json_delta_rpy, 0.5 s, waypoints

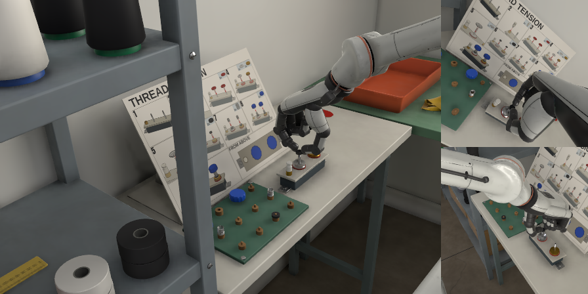R 541 -19 74, 0 0 -100, 100 3 0, 1, tips 24 49 155, 26 80 157, 9 62 94, -14 59 84, -31 57 76. Base. Camera -41 831 656, 62 -62 -48, -72 -69 -5

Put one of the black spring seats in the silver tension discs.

{"arm": {"position": {"x": 0.0, "y": -0.6, "z": -4.4}, "grip": 0.00, "thumb": {"thumb_x": 0.9, "thumb_y": 3.5, "thumb_z": -1.7}, "index": {"index_x": 0.1, "index_y": -3.5, "index_z": -1.4}, "middle": {"middle_x": 0.0, "middle_y": 0.0, "middle_z": 1.0}, "ring": {"ring_x": -0.2, "ring_y": 0.5, "ring_z": -0.5}, "little": {"little_x": 0.7, "little_y": 0.0, "little_z": 0.1}}, "base": {"forward": 0.2, "left": -0.1, "turn_left": 0.0}}
